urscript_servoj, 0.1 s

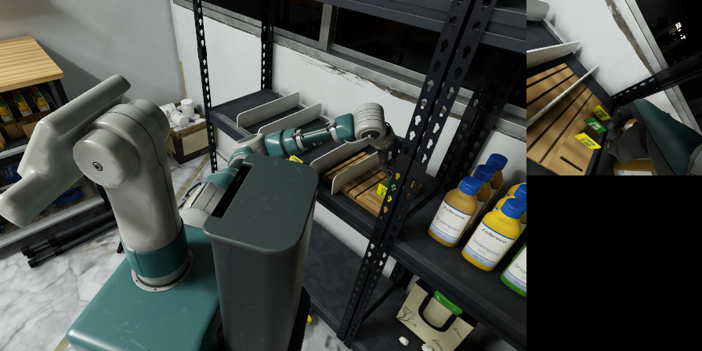R joints 29 71 125 106 -52 -82 -57, -285 -598 784, -27 7 -96, -53 -84 9, 15, tips 15 32 124, 24 62 126, 7 63 126, -10 40 66, -22 39 59. Torso joints 412. Base. Camera -159 205 1360, 23 -73 -64, -95 -32 1
servoj([0.5050, 1.2337, 2.1759, 1.8501, -0.9034, -1.4283, -0.9944])
rq_move(214)
set_thumb([0.015, 0.032, 0.124])
set_index([0.024, 0.062, 0.126])
set_middle([0.007, 0.063, 0.126])
set_ring([-0.010, 0.040, 0.066])
set_little([-0.022, 0.039, 0.059])
set_torso([0.412])
set_base([0.000, 0.000, 0.0000])

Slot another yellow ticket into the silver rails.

servoj([0.4922, 1.2237, 2.2548, 1.8506, -0.8601, -1.3792, -1.0247])
set_ring([-0.010, 0.040, 0.065])
set_little([-0.021, 0.039, 0.059])
